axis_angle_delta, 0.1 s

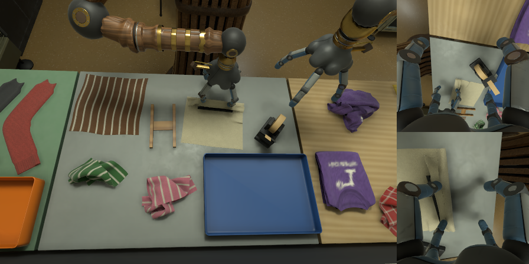R 390 14 44, -7 1 -100, -60 80 5, 135, tips 0 -78 179, 77 0 179, 0 77 179, -78 0 179. L 450 298 209, 0 0 -100, 58 82 0, 195, tips 0 110 179, 110 0 179, 0 -110 179, -110 0 179. Base. Camera 890 -125 800, -37 7 -93, 1 100 7

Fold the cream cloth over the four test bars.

right position: 0.0 0.0 -0.3; gripper: 13.6; index: 0.0 0.0 0.0; middle: 0.0 0.0 0.0; ring: 0.0 0.0 0.0
left position: 0.0 0.0 0.0; thumb: 0.0 0.0 0.0; index: 0.0 0.0 0.0; middle: 0.0 0.0 0.0; ring: 0.0 0.0 -0.1
base: 0.0 0.0 0.0
